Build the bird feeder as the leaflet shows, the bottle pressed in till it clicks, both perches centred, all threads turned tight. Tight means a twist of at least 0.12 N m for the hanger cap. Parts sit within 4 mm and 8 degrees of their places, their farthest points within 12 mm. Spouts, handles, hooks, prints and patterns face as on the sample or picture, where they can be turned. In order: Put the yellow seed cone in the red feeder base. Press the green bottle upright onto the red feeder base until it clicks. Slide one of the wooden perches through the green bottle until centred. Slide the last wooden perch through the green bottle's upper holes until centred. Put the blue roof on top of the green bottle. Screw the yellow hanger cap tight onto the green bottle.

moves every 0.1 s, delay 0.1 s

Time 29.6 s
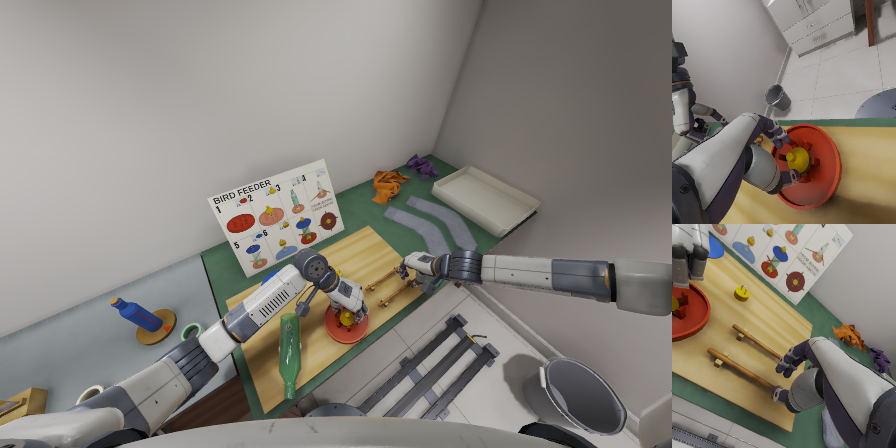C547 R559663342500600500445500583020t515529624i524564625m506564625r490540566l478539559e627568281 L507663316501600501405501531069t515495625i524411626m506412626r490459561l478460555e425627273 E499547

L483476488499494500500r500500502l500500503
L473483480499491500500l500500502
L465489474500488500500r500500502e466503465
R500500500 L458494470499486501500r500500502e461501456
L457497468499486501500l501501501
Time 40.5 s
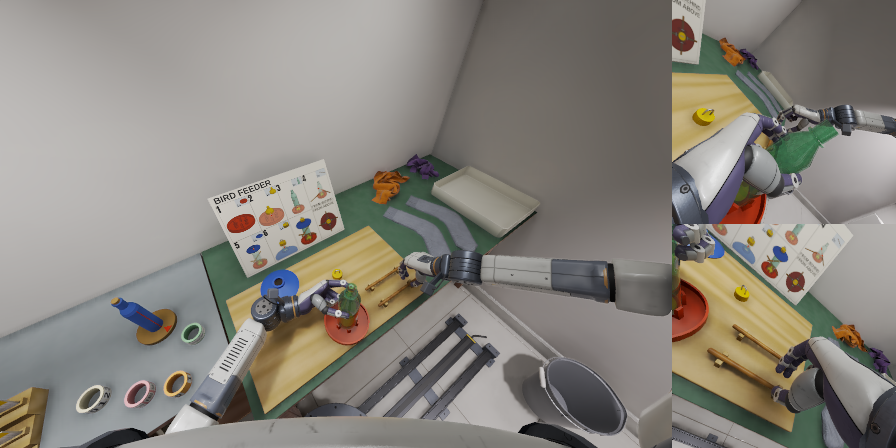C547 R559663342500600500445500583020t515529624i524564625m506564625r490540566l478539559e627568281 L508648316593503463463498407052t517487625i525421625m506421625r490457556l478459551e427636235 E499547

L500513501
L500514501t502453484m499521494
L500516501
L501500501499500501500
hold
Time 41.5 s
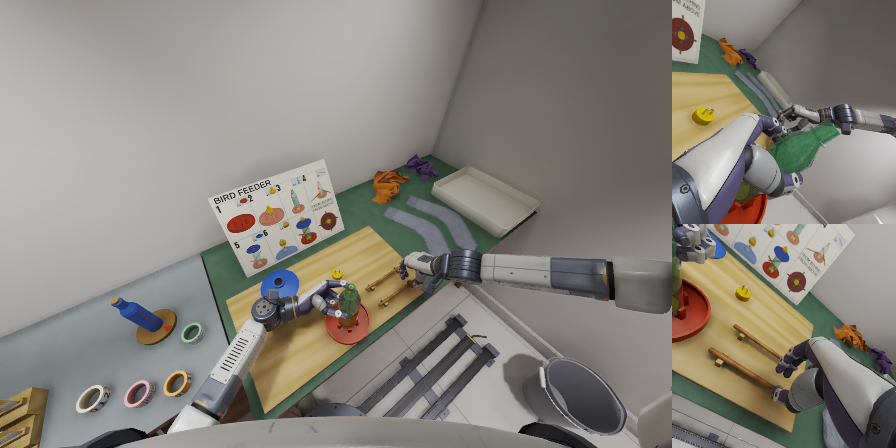C547 R559663342500600500444500583020t515529624i524564625m506564625r490540566l478539559e626567282 L508648316593502463463498407052t518487624i525421625m507420625r490457556l478459551e427636235 E499547

L500498500t502465491i497516497m499516496
L500498500t501472494i498513498m499513497
Lt502476496i499511499m500511498
L500500500t502479497i499510499m500510498
L500502500t502481497i499509499m500509498
R500500501 Lt502483498i499508499m500508498
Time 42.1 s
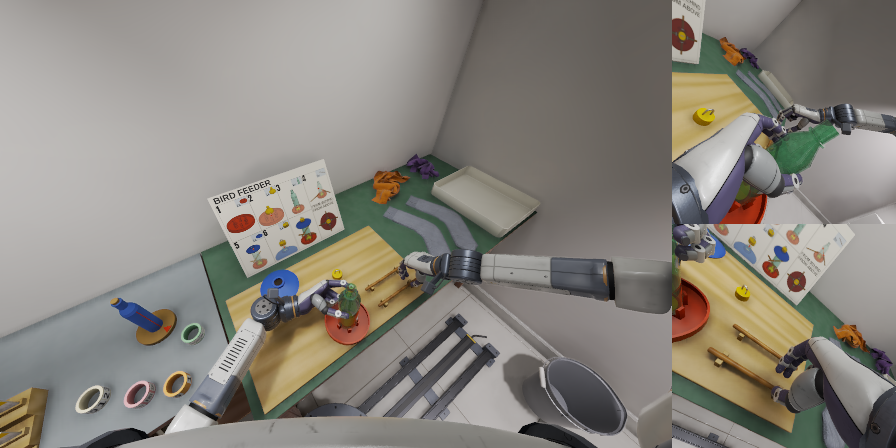C547 R559663342500600499444500583020t515529624i524564625m506564625r490540566l478539559e626567281 L508648316593503463463497407053t517488624i524420625m506420625r490457556l478459551e426636235 E499547

Lt502483498i499507499
Lt502484499m500507499
Lt502484498
Lt502485499i499506500
R500502500 Lt501492500i500503500m500503500
R500506500 L500501500t499500500i500501500m500501500
R500511500 L500502500500500500500t500502500i500498500m500498500
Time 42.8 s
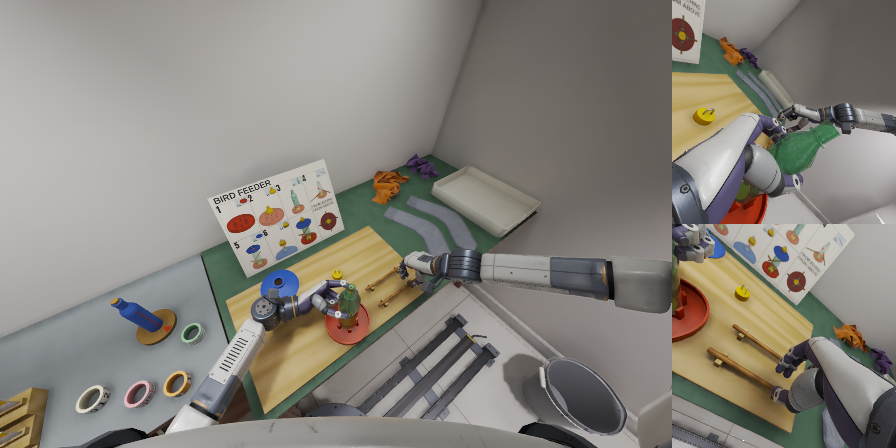C547 R559663342500600500444500583020t515529624i524564625m506564625r490540566l478539559e626568282 L508648316593503463463498407055t518489625i525420625m507419625r490457556l478459551e426636235 E499547

R500517500 Lt500504500i500496500m500496500
R500519500501500500500 L500500501501500500500t499509500i500489500m500489500r500501502l500501501
R500518500 Lt498511500i499489500m500489500r500500504l501503503
R501514500 L497499501t498506500r500501505l501502505
R500509500 L493499502501500500500r500501503l501501503
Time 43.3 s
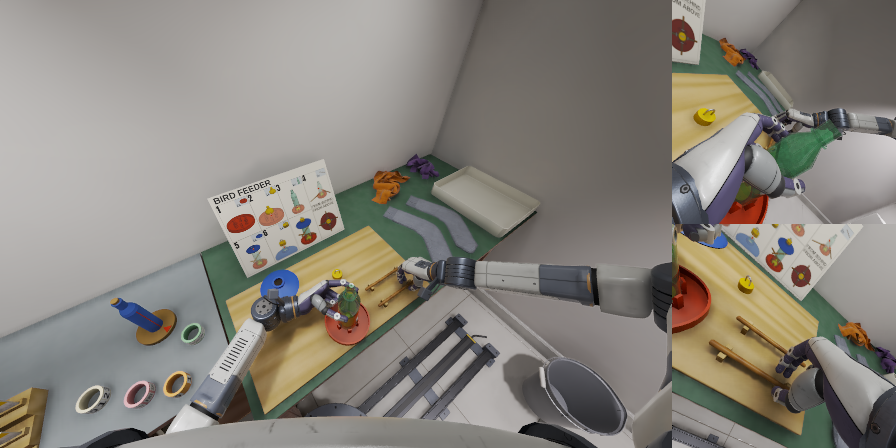C547 R559672342500600500444500583020t515529624i524564625m506564625r490540566l478539559e624573282 L508648316593504463463498407077t516500625i524408626m507408625r490457559l478461553e426636235 E499547

R500505500 L486498505r500503504l500500502
L478497509l500500502
L472497509500499500500r500501503
L468498506500497500500r500500502l501500502
L472501494500494501500r500500502
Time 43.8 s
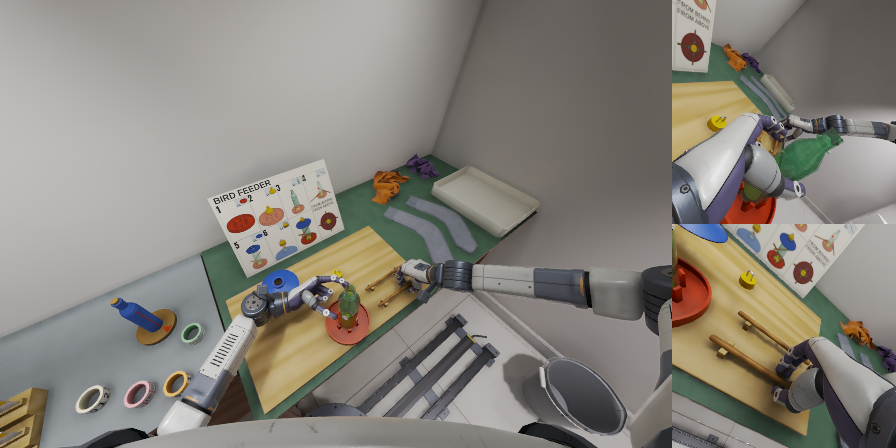C547 R559674342500600500444500583020t515529624i524564625m506564625r490540566l478539559e624574282 L498647319593504464464499407078t516500625i524407625m507407625r490460564l478461557e421635235 E499547

L478506479501490502500r500500502l500500502
L487511467501486502500
L493515461501484503500
L497514466501486503500
L499510477500490502500
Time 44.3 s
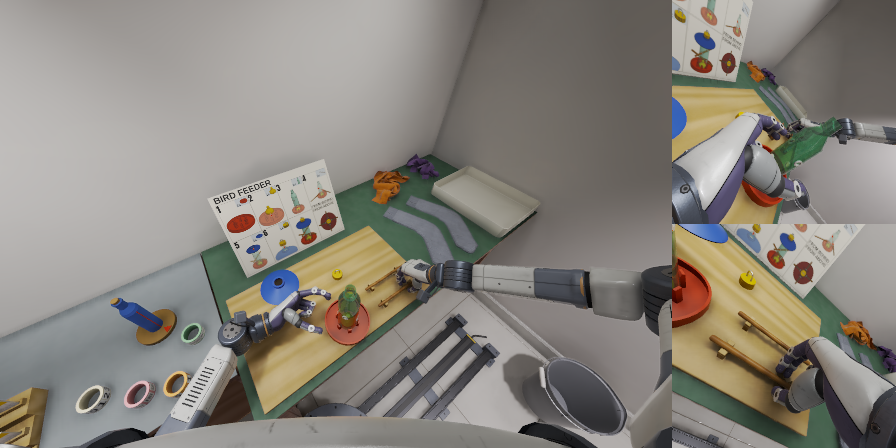C547 R559673343500600500444500583020t515529624i524564625m506564625r490540566l478539559e624574282 L489653306599509487487499401078t516500625i524407625m507407625r490460566l478461559e422631211 E499547

L500506488500494501500
L500503496500497500500
hold
hold
hold
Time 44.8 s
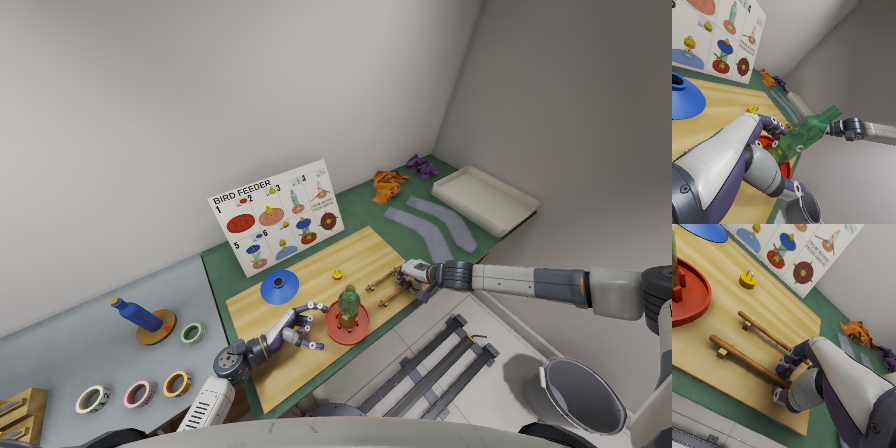C547 R559674342500600500444500583020t515529624i524564625m506564625r490540566l478539559e624574282 L489654303599510493493499400078t516500625i524407625m507407625r490460566l478461559e424630205 E499547

Rt500503500i499497499m499496498
Rt500504500i499496499
Rt500504500
Rt500505500i499496499m499496499
Rt500505499i499496499m499497498
Rt501506499m499497498
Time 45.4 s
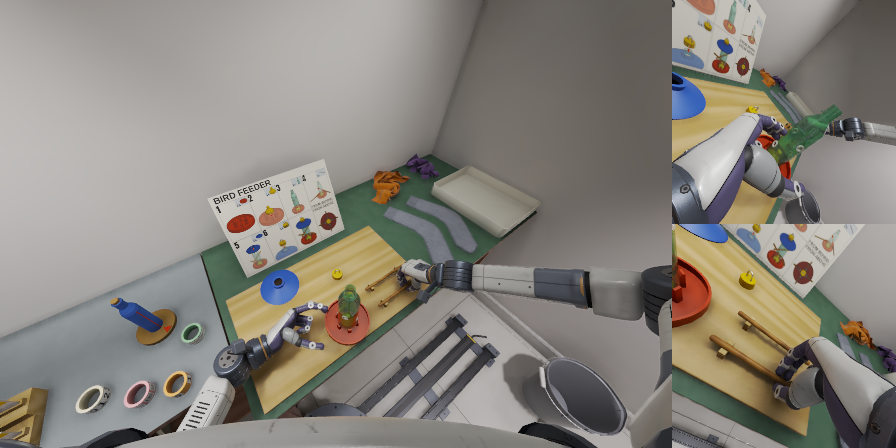C547 R559674342500600500444500583008t515535624i522558624m505558622r490540566l478539559e624574282 L489654303599510493493499400078t516500625i524407625m507407625r490460566l478461559e424630205 E499547

Rt501507498i499496498m500497498
Rt500507498m500497498
Rt500507498i499497499m500497498
Rt500507498
hold
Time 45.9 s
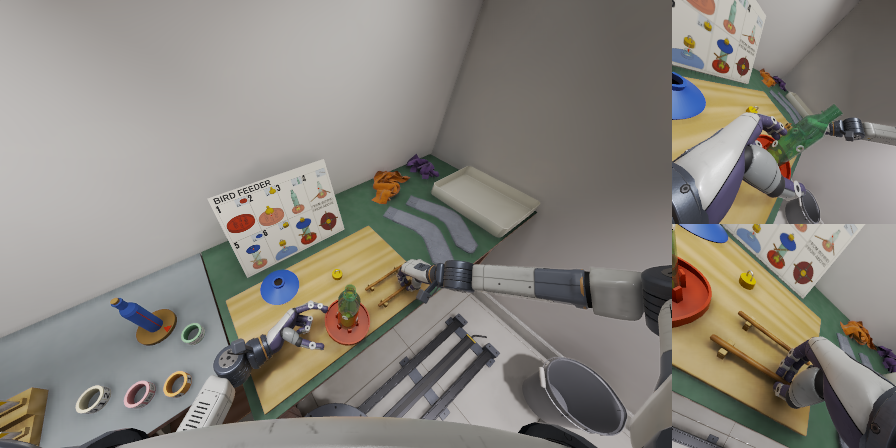C547 R559674342500600500444500583005t515536624i521557623m504557620r490540566l478539559e624574282 L489654303599510493493499400078t516500625i524407625m507407625r490460566l478461559e424630205 E499547

hold
R500497500
R500492500
R500484500500501500500
R500478500
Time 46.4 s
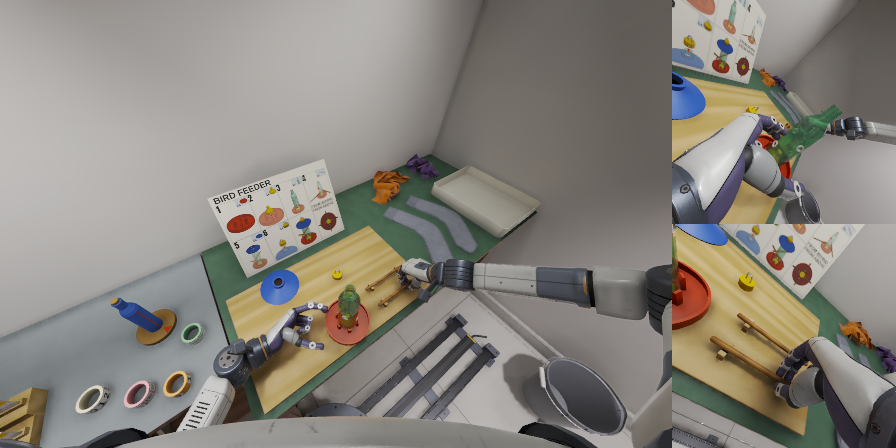C547 R559670342500600500444500583005t515537624i521557623m504557620r490540566l478539559e625573282 L489654303599510493493499400078t516500625i524407625m507407625r490460566l478461559e424630205 E499547

R500474500 L500500499
R500475499
R500481499
R500489499
R500495500
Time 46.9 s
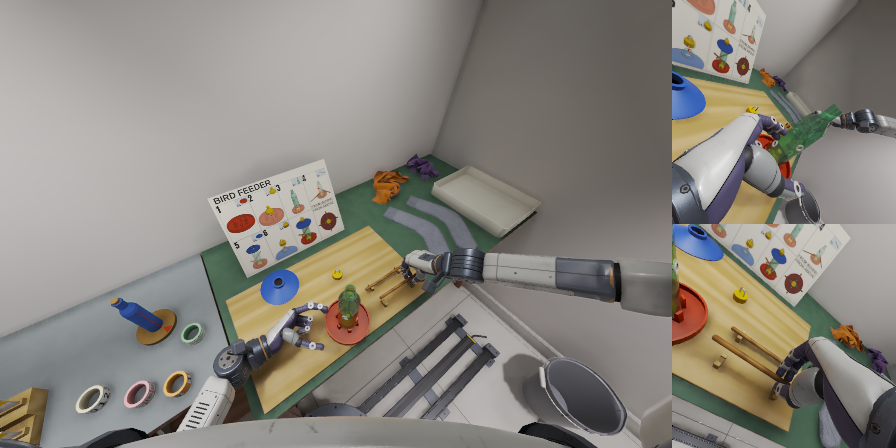C547 R559660342500600500445500583005t515537624i521557623m504557620r490540566l478539559e627566280 L489654302599510493493499400078t516500625i524407625m507407625r490460566l478461559e424630205 E499547

hold
hold
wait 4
R500498496499503500500
R500497490498506500500
R499495479496511499500
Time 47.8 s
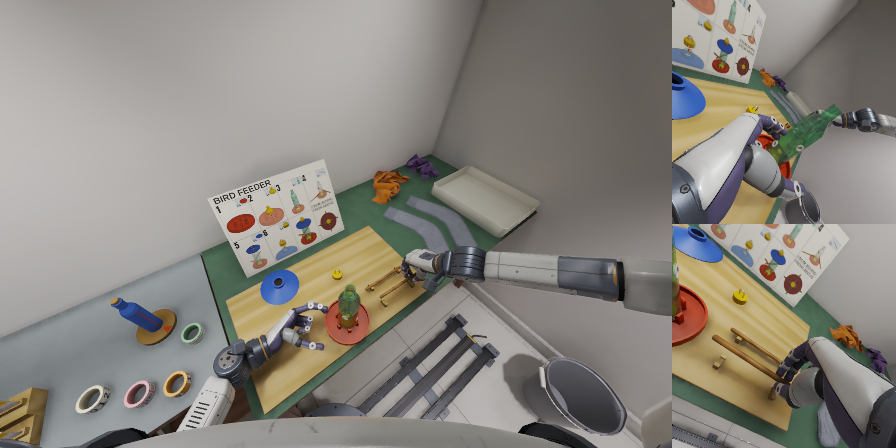C547 R559659341500600499447501585005t515537624i521557623m504557620r490540566l478539559e628566278 L489654302599510493493499400078t516500625i524407625m507407625r490460566l478461559e424630204 E499547

R498493470494517498500
R496493463491522497500e504502492
R494495460490525498500
R491499460490526499500
R489504460490527499500
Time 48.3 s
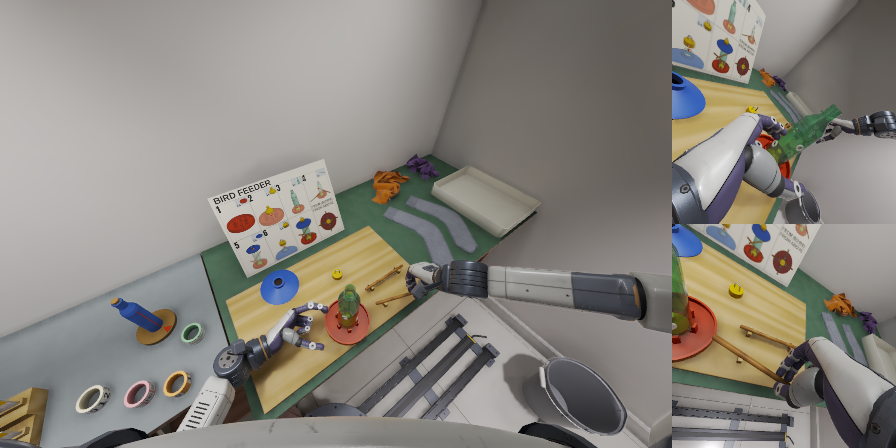C547 R557656324500599486479514597005t515537624i521557623m504557620r490540566l478539559e630569274 L489654302599510493493499400078t516500625i524407625m507407625r490460566l478461559e424630205 E499547

R487509462489526500500
R484513463489526502500
R483516467490524502500
R485516472492521502500
R489513481495515502500
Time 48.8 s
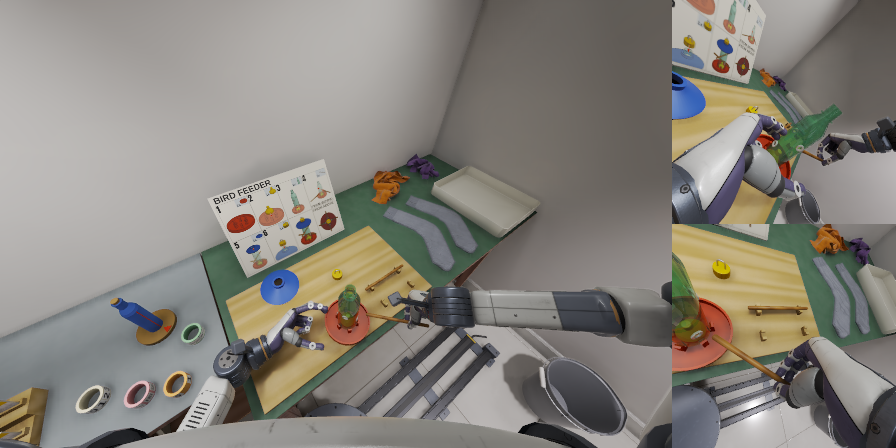C547 R549662305489595471522531593005t515537624i521557623m504557620r490540566l479539559e625579278 L489654302599510493493499400078t516500625i524407625m507407625r490460566l478461559e424630205 E499547

R493509488496509501500
R496504494
R498501498499501500500
hold
hold
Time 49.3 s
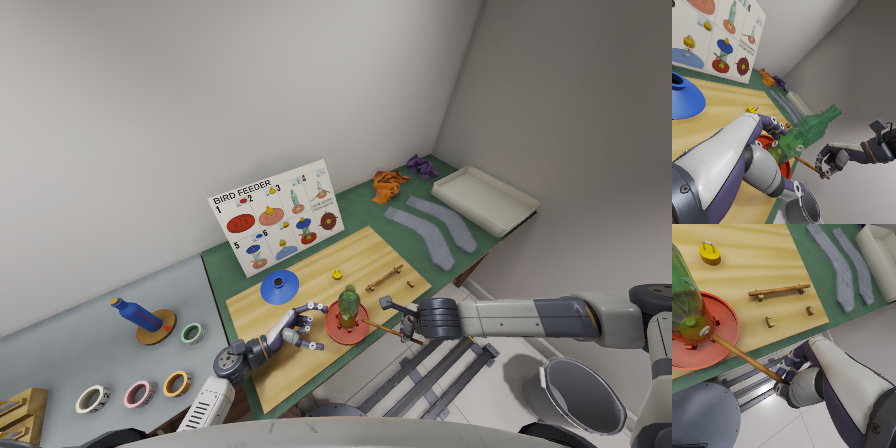C547 R546665300484594468532535588005t515537624i521557623m504557620r490540566l479539559e623582279 L489654302599510493493499400078t516500625i524407625m507407625r490460566l478461559e424630205 E499547

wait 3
R499500501
R498500501
R497500502501499501500
R496500502
R495500502
R494500502
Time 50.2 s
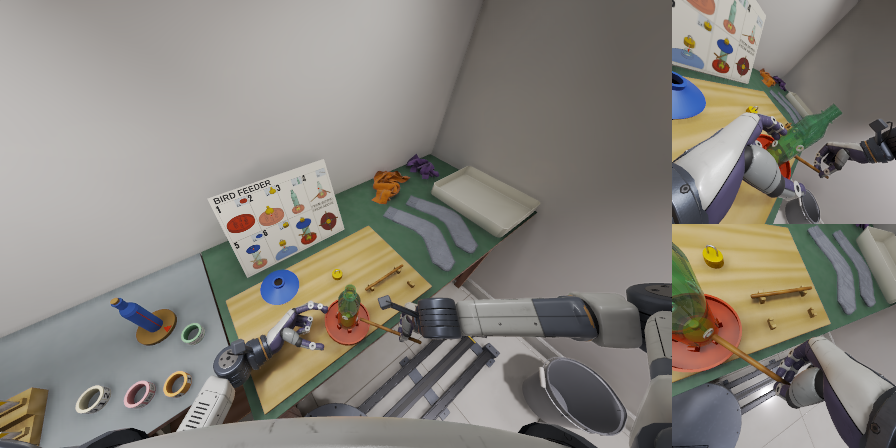C547 R545665301483594469531535589005t515537624i521557623m504557620r490540566l478539559e622582280 L489654302599510493493499400078t516500625i524407625m507407625r490460566l478461559e424630205 E499547

R494500503
R494500503
R495500502e495500507
R497500501
R498500501
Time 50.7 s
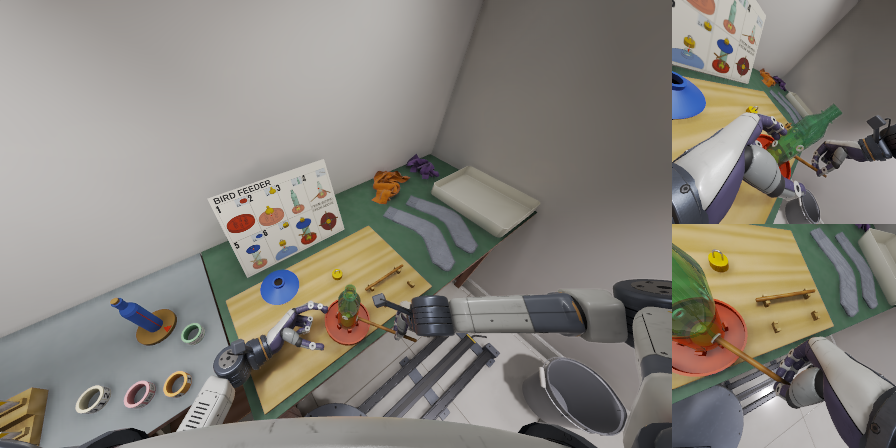C547 R542665302483594469531535589005t515537624i521557623m504557620r490540566l479539559e620583283 L489654302599510493493499400078t516500625i524407625m507407625r490460566l478461559e424630205 E499547

hold
R500500500
hold
hold
R496500501
R492500503
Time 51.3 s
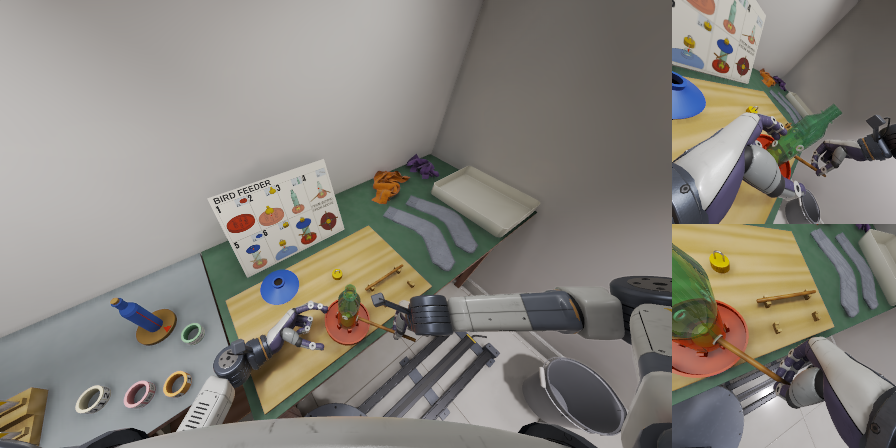C547 R541665302483594469531535589005t515537624i521557623m504557620r490540566l478539559e620583283 L489654302599510493493499400078t516500625i524407625m507407625r490460566l478461559e424630205 E499547

R486500506
R483500507500499499500
R482500507
R484500506
R487500505
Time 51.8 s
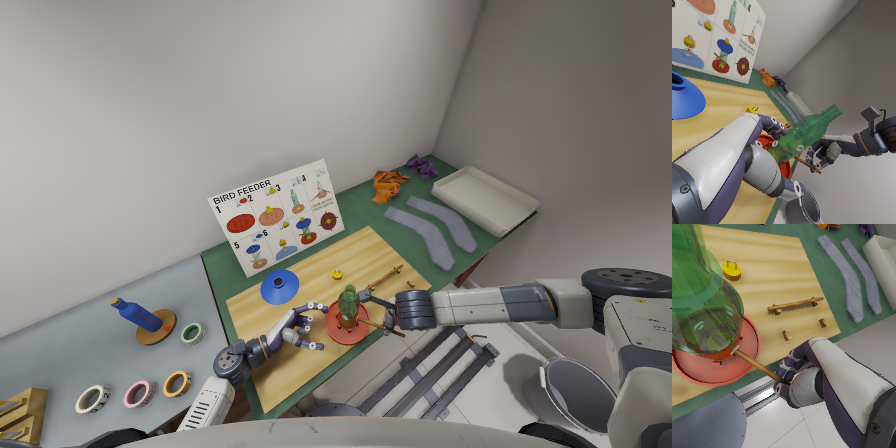C547 R533665306484594469530534589005t515537624i521557623m504557620r490540566l479539559e613586289 L489654302599510493493499400078t516500625i524407625m507407625r490460566l478461559e424630205 E499547

R491500504
R493500503
R493500503
R492500503
R491500503
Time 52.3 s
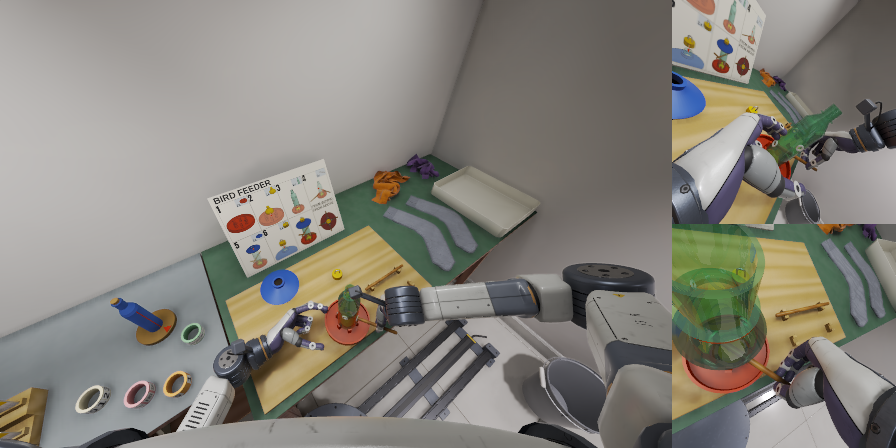C547 R529665307484594469530534589005t515537624i521557623m504557620r490540566l478539559e609588292 L489654302599510493493499400078t516500625i524407625m507407625r490460566l478461559e424630205 E499547

R492500503
R495500502
R497500501
hold
hold
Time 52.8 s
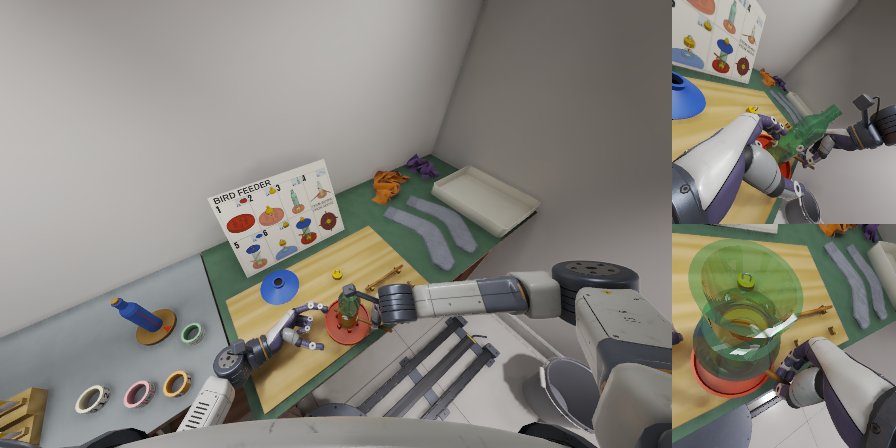C547 R527665308484594469530534589005t515537624i521557623m504557620r490540566l478539559e607589294 L489654302599510493493499400078t516500625i524407625m507407625r490460566l478461559e424630205 E499547

hold
Rt500503499i500499499m500499499
Rt501500500i500499500m500499500
Rt500498500i500502500m500502500
Rt500496500i500504501m500504501
Ri500504500m500504500
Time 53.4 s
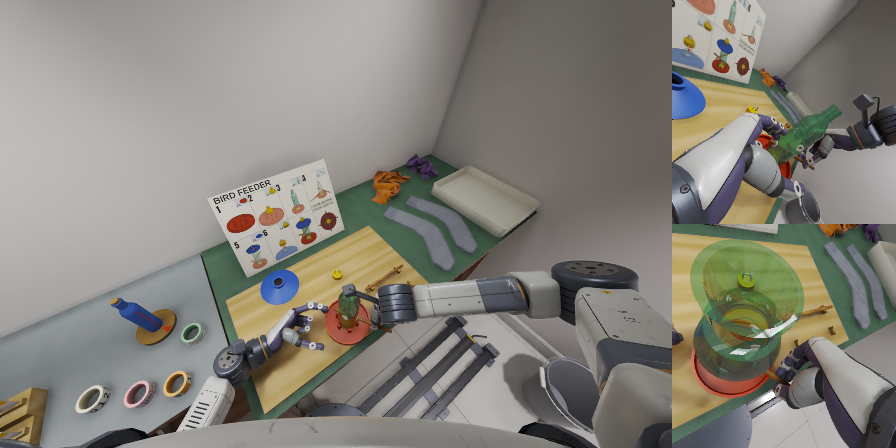C547 R527665308484594469530534589011t515533624i521560624m504559621r490540566l478539559e607589294 L489654302599510493493499400078t516500625i524407625m507407625r490460566l478461559e424630205 E499547

Rt500494500m500503501
Rt500495500i501503501m501503503
Rt500496500i502503501m501504503
Ri502503501m501504503
Ri502503501m501503502
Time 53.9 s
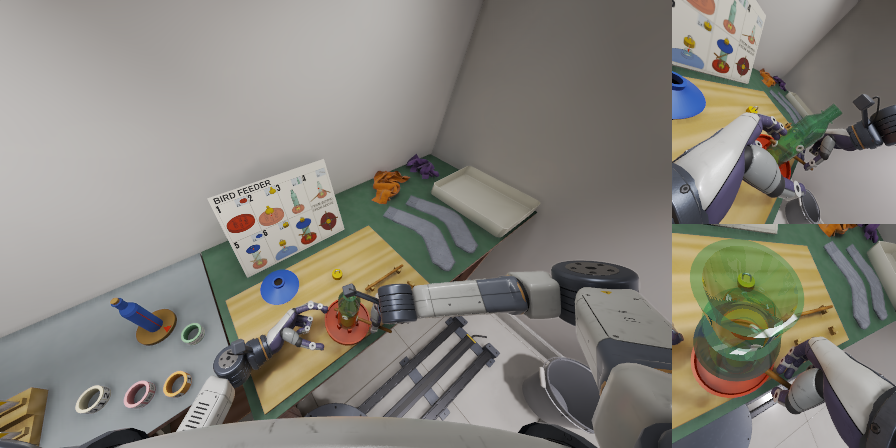C547 R527665308484594469530534589022t515528624i523564625m505565624r490540566l479539559e607589294 L489654302599510493493499400078t516500625i524407625m507407625r490460566l478461559e424630205 E499547

hold
hold
R504500499
R509500496
R517500493
R523500491
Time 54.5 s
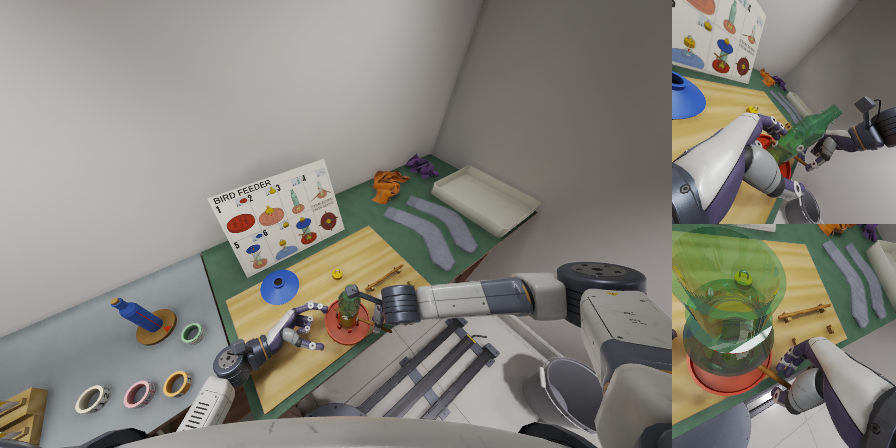C547 R530665307484594469530534589024t515528624i524566625m506566625r490540566l479539559e610588291 L489654302599510493493499400078t516500625i524407625m507407625r490460566l478461559e424630204 E499547

R527500490t500499500
R526500489
R523500490
R518499490
R510498490
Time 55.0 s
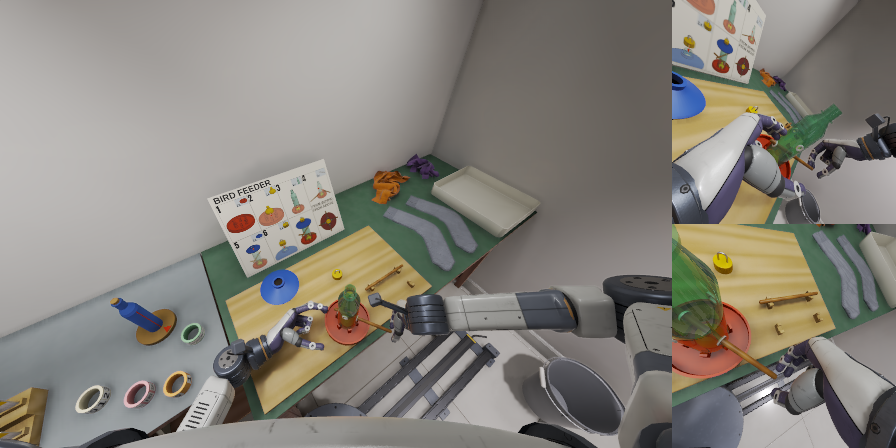C547 R542664302484594469530534589024t515527624i524566625m506566625r490540566l479539559e620583282 L489654302599510493493499400078t516500625i524407625m507407625r490460566l478461559e424630205 E499547

R502498491
R496498493
R492498495
R489498500
R487498503
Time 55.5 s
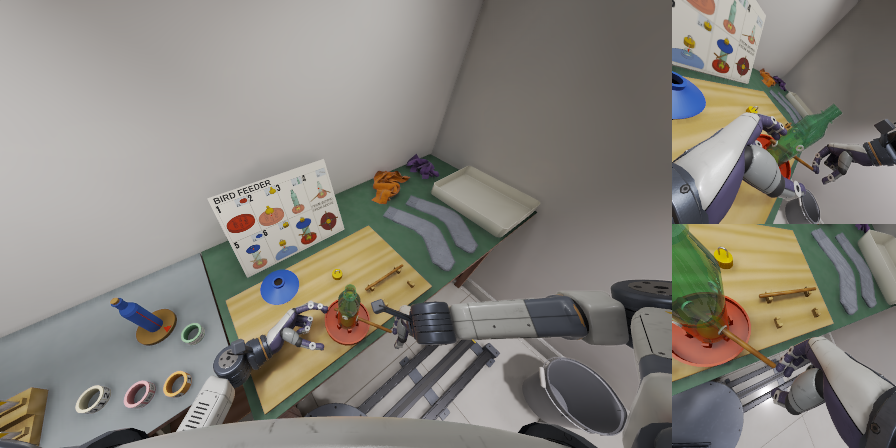C547 R540663298484594469530534589024t515527624i524566625m506566625r490540566l479539559e620584283 L489654302599510493493499400078t516500625i524407625m507407625r490460566l478461559e424630205 E499547

R486499505
R486500506
R487499506
R487499505
R489499504
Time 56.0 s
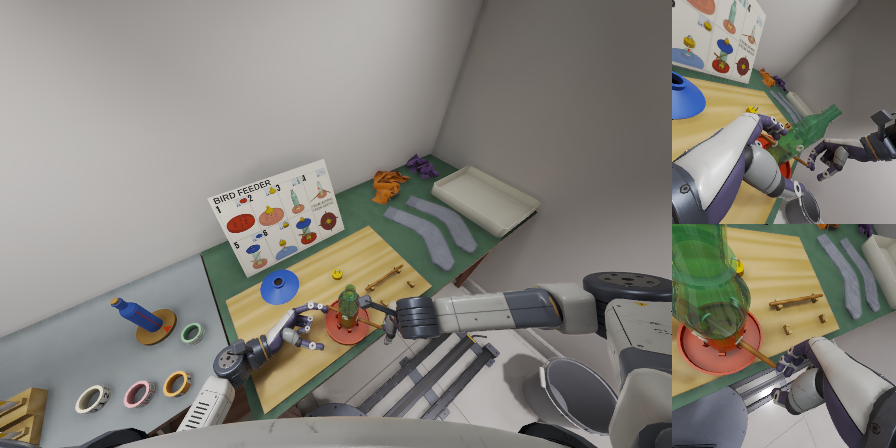C547 R534663301484594469530534589024t515527624i524566625m506566625r490540566l479539559e614587288 L489654302599510493493499400078t516500625i524407625m507407625r490460566l478461559e424630205 E499547

R492500503
R495500502
R497500502
hold
hold
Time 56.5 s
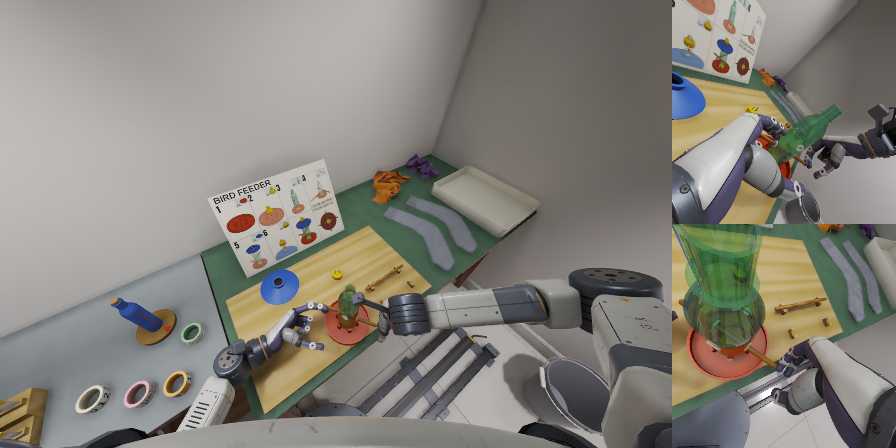C547 R531663302484594469530534589024t515527624i524566625m506566625r490540566l479539559e612588290 L489654302599510493493499400078t516500625i524407625m507407625r490460566l478461559e424630205 E499547

hold
R503498499t500502500i500499500m500499500
R506496498t501506499i499497499m500497499r500501498l500500498
R510491500501498500500t500501500i500499500m500499500r499500500l501500500
R512487505501496500500t500504499i500497499m500498499r500500499l501500499
R513486517503491499500t500499500i500501500m501500500r500500501l500500501
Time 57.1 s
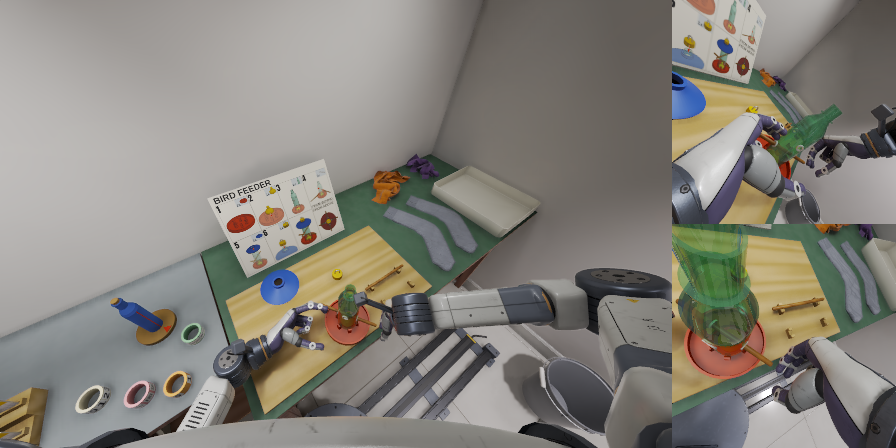C547 R534660302485594470529534590019t515530624i524565625m506564625r490540565l479539559e615585288 L489654302599510493493499400078t516500625i524407625m507407625r490460566l478461559e424630205 E499547

R513489529505486498500t500504499i500499499m500498499r500500498l500500499
R512496542507481498500t500504499i500499500r500500497l500500497e508479502
R512503551509477498500e505481503
R513506555510475499500m500499500r500500497
R513508554510474499500t500495502i500503501m500503502r500500503l500500503
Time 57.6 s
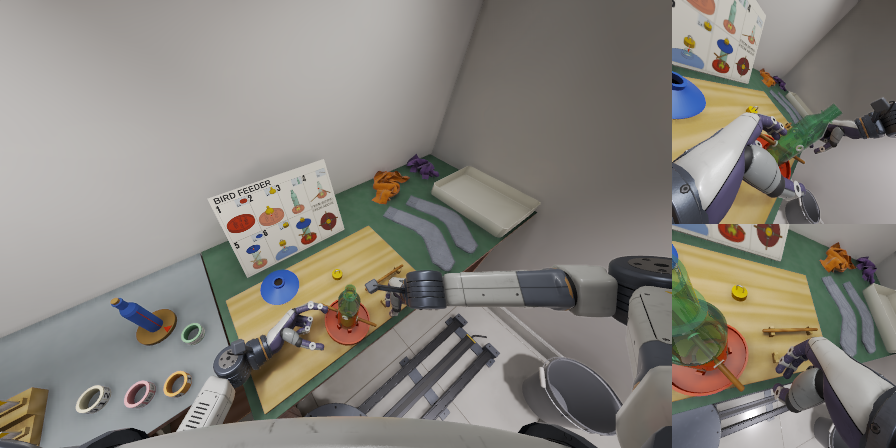C547 R541659324497598479496521598013t515535622i524563625m506562624r490540562l479539556e619576288 L489655302599510493493499400078t516500625i524407625m507407625r490460566l478461559e424630205 E499547

R513508555511473500500i500502501m500502502r500501503
R513508554511472502500m500502501r500501503
R513508549510474503500r500500502
R511507543509477503500
R507505531507483502500
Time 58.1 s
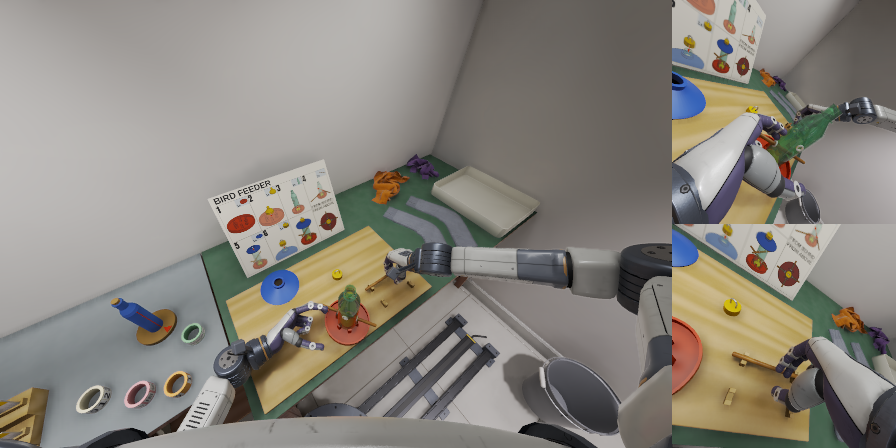C547 R548662349501600494456506589020t515530625i524565626m506565625r490540566l478539559e618571291 L489655302599510493493499400078t516500625i524407625m507407625r490460566l478461559e424630205 E499547

R505503519505490502500
R502501509502495501500
hold
hold
hold
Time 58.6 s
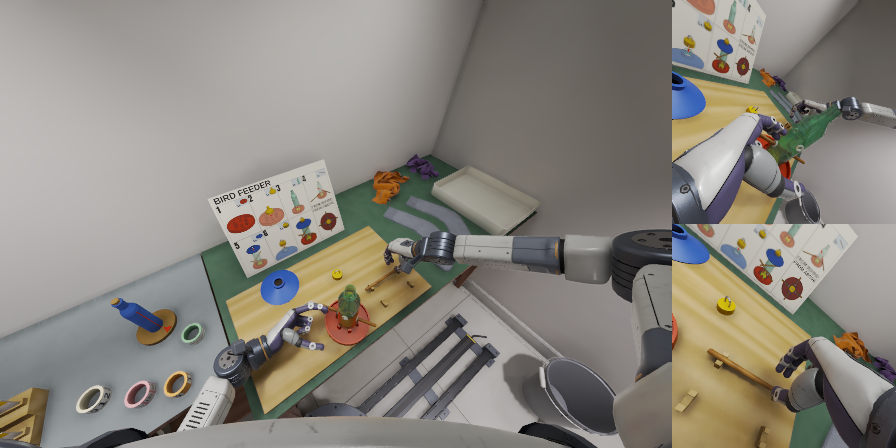C547 R549663356500600500444500583020t515529625i524565626m506565625r490540566l478539559e616569294 L489655302599510493493499400078t516500625i524407625m507407625r490460566l478461559e424630205 E499547

hold
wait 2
R500504500
R501509500
R501515500501501500500
R501518500
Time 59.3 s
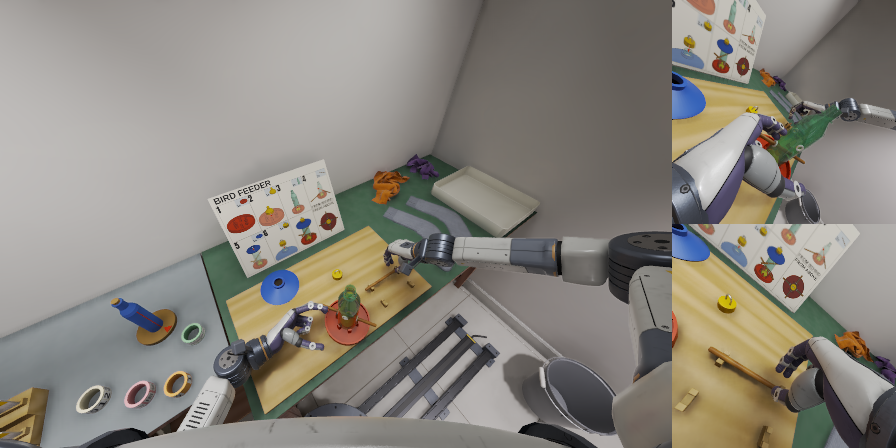C547 R549667356500600500444500583020t515529625i524565626m506565625r490540566l478539559e616572293 L489655302599510493493499400078t516500625i524407625m507407625r490460566l478461559e424630205 E499547

R501519499
R501516500
R500512499
R500507500
R500503500
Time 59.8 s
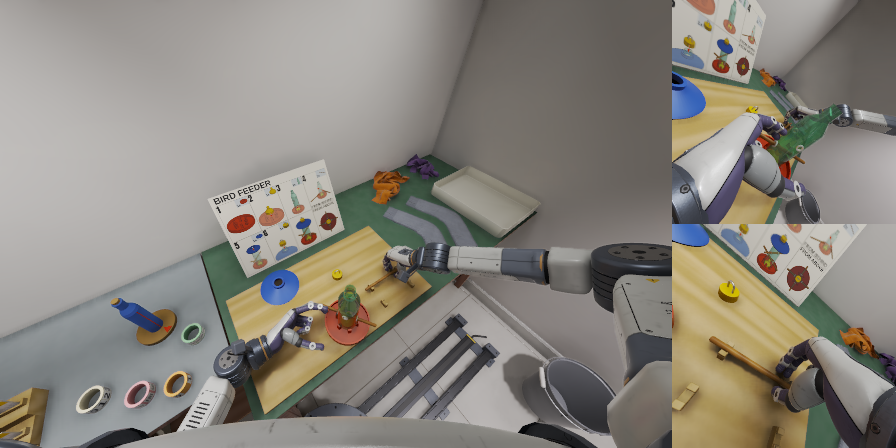C547 R550674356500600500445500583020t515529625i524565626m506565625r490540566l478539559e614577293 L489655302599510493493499400078t516500625i524407625m507407625r490460566l478461559e424630205 E499547

hold
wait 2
Rt500505500i499498500m499496499
Rt500505499i499496499
Rt500506499i499496499
Rt501506499i499496499m499496499
